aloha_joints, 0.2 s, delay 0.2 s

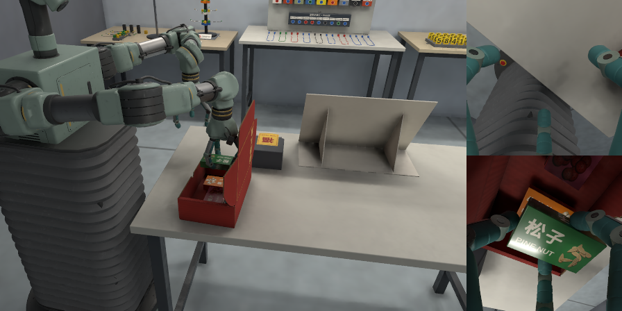R joints 99 1 -102 75 -108 97 42, 522 57 895, 0 0 -100, -100 1 0, 60, tips 0 -38 146, 32 20 146, -33 20 146. L joints 101 60 -94 134 -118 109 28, 358 263 922, 0 0 -100, 98 -17 0, 101, tips 0 58 147, 50 -29 147, -51 -29 146. Torso joints 297. Base. Camera 761 -867 1469, -19 84 -50, 98 22 1
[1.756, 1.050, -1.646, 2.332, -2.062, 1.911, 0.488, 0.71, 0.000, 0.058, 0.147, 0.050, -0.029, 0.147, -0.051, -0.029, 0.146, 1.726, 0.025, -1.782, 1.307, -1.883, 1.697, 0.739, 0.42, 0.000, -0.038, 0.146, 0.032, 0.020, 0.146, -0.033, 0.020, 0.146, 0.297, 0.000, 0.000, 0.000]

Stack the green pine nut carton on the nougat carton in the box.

[1.756, 1.049, -1.645, 2.332, -2.061, 1.911, 0.490, 0.71, 0.000, 0.059, 0.146, 0.050, -0.029, 0.146, -0.050, -0.029, 0.146, 1.620, -0.024, -1.814, 1.237, -1.929, 1.616, 0.780, 0.32, 0.000, -0.034, 0.145, 0.019, 0.016, 0.142, -0.020, 0.016, 0.143, 0.297, 0.000, 0.000, 0.000]
